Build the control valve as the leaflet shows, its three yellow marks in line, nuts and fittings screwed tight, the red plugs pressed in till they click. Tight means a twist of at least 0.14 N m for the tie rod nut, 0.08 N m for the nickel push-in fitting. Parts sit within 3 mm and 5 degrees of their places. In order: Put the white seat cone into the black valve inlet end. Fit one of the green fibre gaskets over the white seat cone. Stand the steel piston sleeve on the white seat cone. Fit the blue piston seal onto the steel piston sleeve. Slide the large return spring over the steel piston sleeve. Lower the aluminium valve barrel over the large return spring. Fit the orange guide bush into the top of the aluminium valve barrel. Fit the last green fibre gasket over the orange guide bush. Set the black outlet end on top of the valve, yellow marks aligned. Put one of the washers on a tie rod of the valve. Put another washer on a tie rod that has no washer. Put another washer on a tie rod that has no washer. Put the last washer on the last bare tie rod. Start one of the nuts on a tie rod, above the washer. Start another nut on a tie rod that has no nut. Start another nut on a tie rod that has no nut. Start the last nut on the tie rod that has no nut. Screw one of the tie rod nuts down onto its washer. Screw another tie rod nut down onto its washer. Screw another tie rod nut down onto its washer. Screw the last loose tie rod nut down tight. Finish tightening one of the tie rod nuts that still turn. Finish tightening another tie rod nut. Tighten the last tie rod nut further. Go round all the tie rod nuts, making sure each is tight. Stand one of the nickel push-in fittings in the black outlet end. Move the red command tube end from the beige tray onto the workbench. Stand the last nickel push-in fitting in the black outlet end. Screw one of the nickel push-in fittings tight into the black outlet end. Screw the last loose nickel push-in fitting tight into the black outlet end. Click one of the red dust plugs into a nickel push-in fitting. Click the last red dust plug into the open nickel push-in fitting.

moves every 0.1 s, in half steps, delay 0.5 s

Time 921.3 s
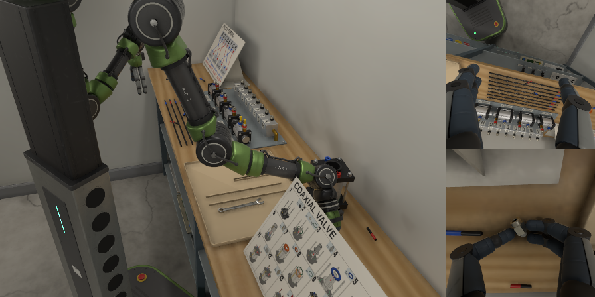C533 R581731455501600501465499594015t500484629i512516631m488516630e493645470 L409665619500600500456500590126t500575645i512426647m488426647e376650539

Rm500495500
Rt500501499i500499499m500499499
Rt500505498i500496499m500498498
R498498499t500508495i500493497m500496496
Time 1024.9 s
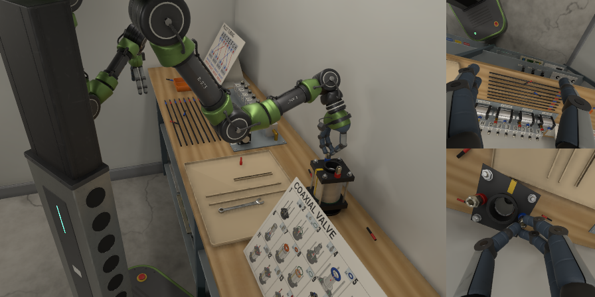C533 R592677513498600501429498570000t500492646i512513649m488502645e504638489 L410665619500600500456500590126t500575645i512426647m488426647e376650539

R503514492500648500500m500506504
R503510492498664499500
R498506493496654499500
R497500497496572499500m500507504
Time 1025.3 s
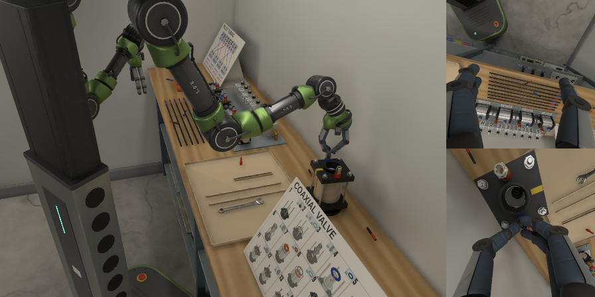C533 R592677513499600500401499513000t500491645i512508646m488506645e498642484 L409665619500600500456500590126t500575645i512426647m488426647e376650539

R501492498496476499500m500508504
R507490498498398499500m500508504
R509490499500358500500m500508504
R504498499498342499500i500500501m500503502
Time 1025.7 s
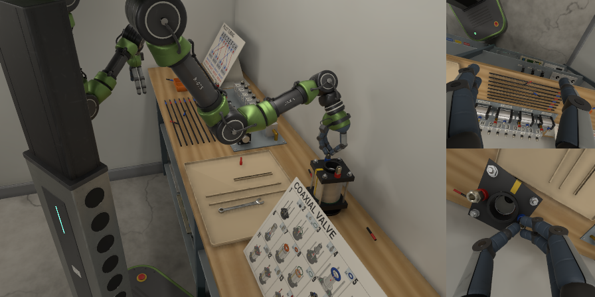C533 R592678513499600502434498575000t500491645i512508646m488505644e503639488 L409665619500600500456500590126t500575645i512426647m488426647e376650539

R499510502499352497500m500497499
R495520502499432496500m500495498
R494520498501528496500
R498514493501606498500m500494497
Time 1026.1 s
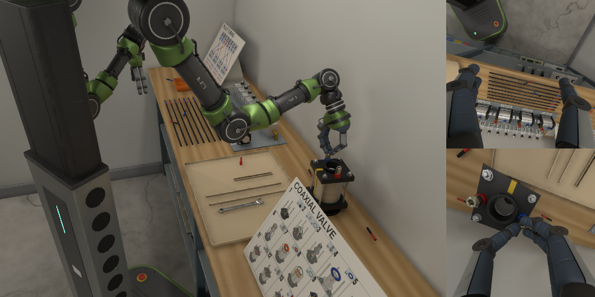C533 R592677513499600501428498570002t500491645i512508646m488512648e504638489 L410665619500600500456500590126t500575645i512426647m488426647e376650539

R501506490500646500500i500501499m500492496
R501502492498664499500t500501500m500491496
R496496492496654499500t500502500i500504500m500490496
R496484494496574499500i500504502m500490497
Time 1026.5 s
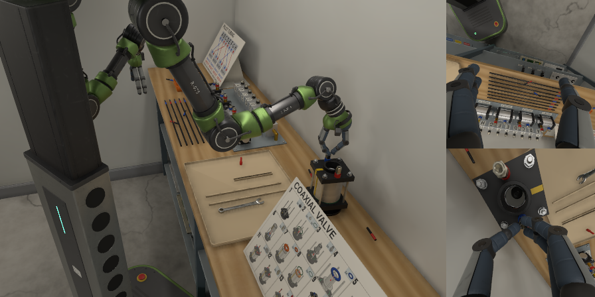C533 R593678513499600500401499513002t500491645i512508647m488511648e498642484 L409665619500600500456500590126t500575645i512426647m488426647e376650539

R497472497496476499500t500503500i500504503m500490498
R501472496498398499500t500503499i500502503
R503478491498356499500t500499500i500497500m500505502
R501486460499344497500
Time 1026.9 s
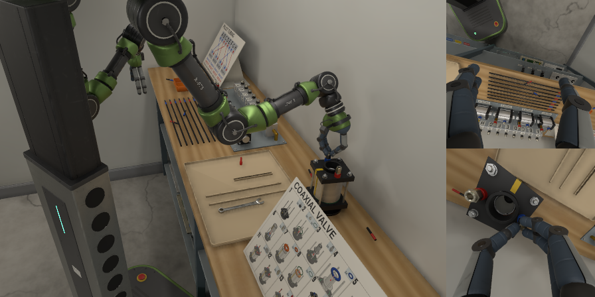C533 R592679513499600502433498575001t500490646i512508645m488509646e503639488 L409665619500600500456500590126t500575645i512426647m488426647e376650539

R496494427499346496500i500497498
R491500427501384496500
R488504449501430496500m500501500
R489504475
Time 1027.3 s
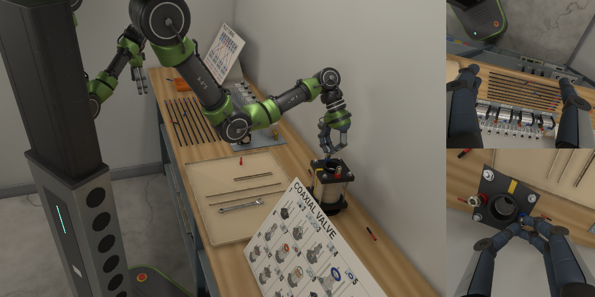C533 R592676513499600501429498570000t500492646i512512649m488501645e504638489 L410665619500600500456500590126t500575645i512426647m488426647e376650539

R492502491501488498500
hold
hold
R496498499
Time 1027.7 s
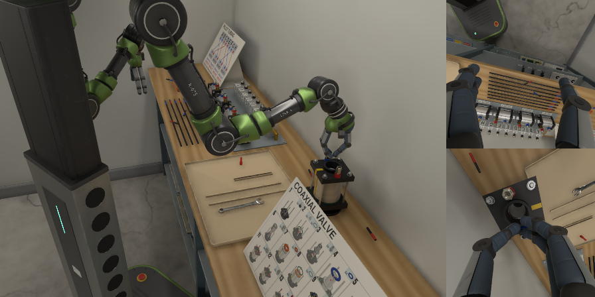C533 R592675504499600500400499503000t500491646i512508647m488508647e496643481 L409665619500600500456500590126t500575645i512426647m488426647e376650539

hold
hold
hold
hold
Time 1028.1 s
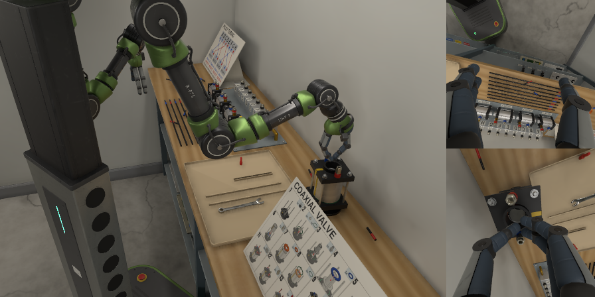C533 R591676502500600500400500494000t500491646i512508647m488508647e494644478 L409665619500600500456500590126t500575645i512426647m488426647e376650539

R502498543
R506498580
R508498581
R505498554
R502502524
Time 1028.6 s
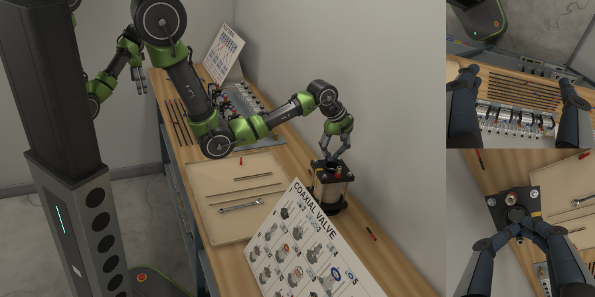C533 R591676502500600500400500494000t500491646i512508647m488508647e493644478 L409665619500600500456500590126t500575645i512426647m488426647e376650539

R500504506
R498512499
R497518497500508500500
R499520496500550500500
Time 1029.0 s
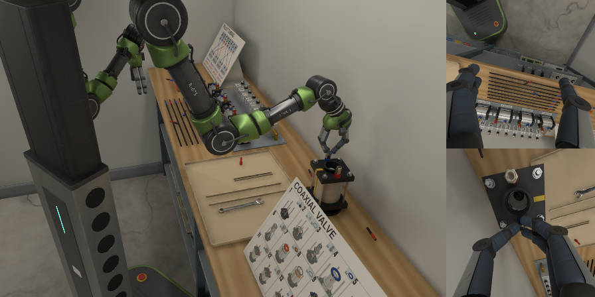C533 R592676512500600500400500494000t500491646i512508647m488508647e496643481 L409665619500600500456500590126t500575645i512426647m488426647e376650539

R504518495500598500500
R507512492498638499500
R503506491498658499500
R499502491498666499500t500501499i500501501m500497500
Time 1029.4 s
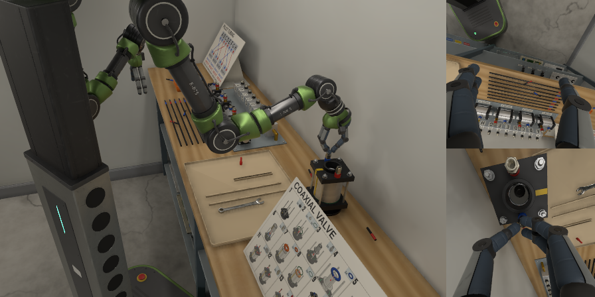C533 R592677514500600500400500494000t500491646i512508647m488508647e497643483 L409665619500600500456500590126t500575645i512426647m488426647e376650539

R496498494496652499500m500495499
R497490497496570499500t500502499i500501502m500493499
R498484499496474499500m500492498
R504482499498394499500t500501500i500501502m500491498
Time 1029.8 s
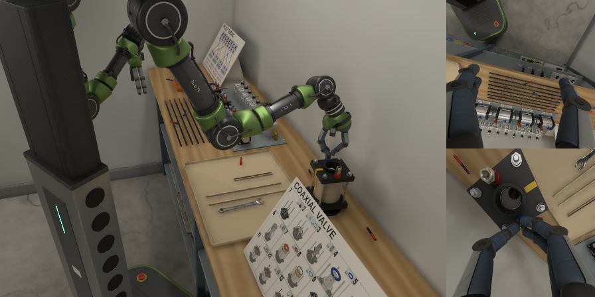C533 R592679513499600501405499531001t500490646i512508646m488509647e499641485 L409665619500600500456500590126t500575645i512426647m488426647e376650539

R507482498500354500500
R504496499501340498500t500499501i500498497m500504500
R501510503501352496500
R497520503499432496500i500499498
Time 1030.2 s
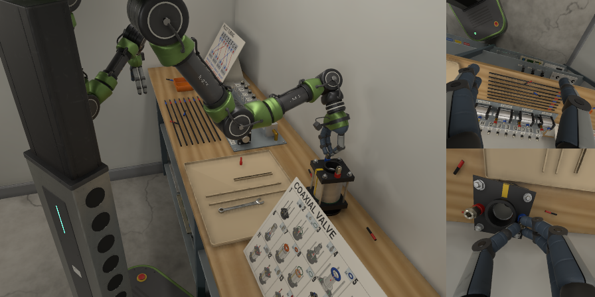C533 R592678513499600501453499588000t500491645i512509647m488508647e507636491 L409665619500600500456500590126t500575645i512426647m488426647e376650539

R496520501499528496500
R497516497501606498500m500505503
R503512492501646498500m500508505
R503508492498662499500m500508505
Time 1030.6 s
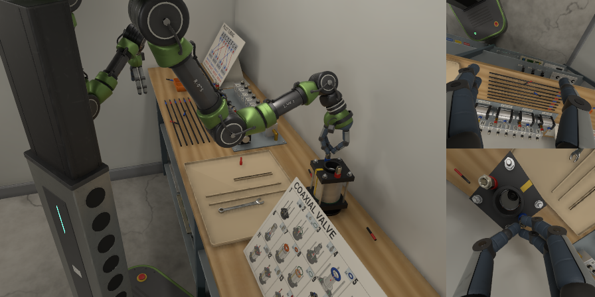C533 R593677513497600500406498534000t500491645i512508647m488504646e501640487 L409665619500600500456500590126t500575645i512426647m488426647e376650539

R498504495498652499500m500508505
R497498497496572499500m500508505
R500492500496476499500m500508505
R504488499498398499500
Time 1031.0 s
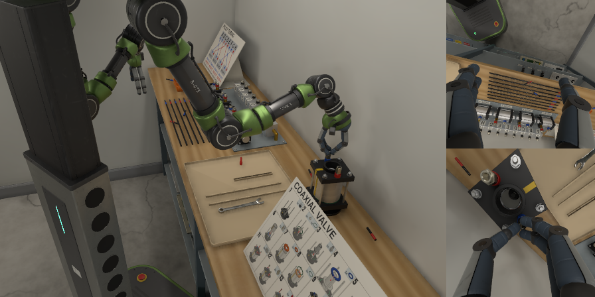C533 R592678513499600500409499541000t500491646i512508646m488504644e499641485 L409665619500600500456500590126t500575645i512426647m488426647e376650539

R507488498500356500500i500500501m500502501
R504498499501340498500m500497498
R501510503501352496500m500495498
R497520503499434496500m500496498
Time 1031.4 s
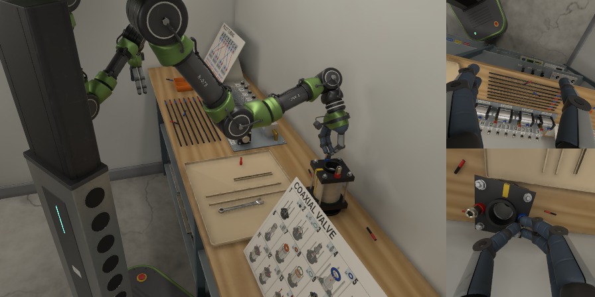C533 R592677513500600501452499588000t500491646i512508646m488508646e507636491 L409665619500600500456500590126t500575645i512426647m488426647e376650539

R496520501499528496500m500496498
R498512495501606498500m500494497
R501506492501646498500m500493497
R501502492499664497500t500501499i500504501m500493497
